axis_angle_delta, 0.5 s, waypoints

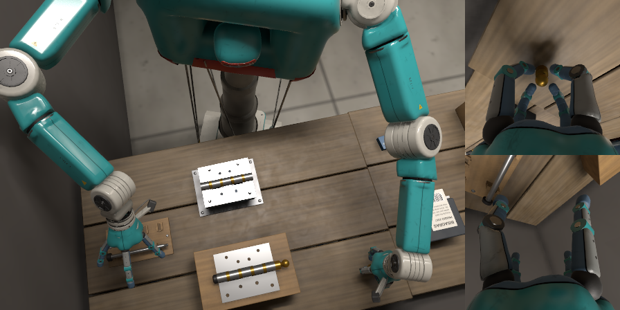R 622 -164 1055, 57 11 -82, 76 31 57, 126, tips 0 -70 124, 70 0 126, 0 71 124, -75 0 122. L 532 477 891, 0 0 -100, 37 -93 0, 35, tips 0 25 123, 24 0 123, 0 -24 123, -25 0 123. Base. Camera 619 85 1943, -32 -6 -95, -17 99 0

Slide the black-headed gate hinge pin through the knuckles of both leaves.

right position: -0.3 -1.5 -1.9; rotation: -0.63 0.06 0.77 6.5; gripper: 10.6; thumb: 0.0 1.1 -0.1; index: -0.9 0.0 -0.2; middle: 0.0 -1.1 -0.1; ring: 1.4 0.0 0.1
left position: 0.0 0.0 0.0; gripper: 1.1; thumb: 0.0 -1.2 0.0; index: -1.2 0.0 0.0; middle: 0.0 1.2 0.0; ring: 1.2 0.0 0.0
base: 0.0 0.0 0.0
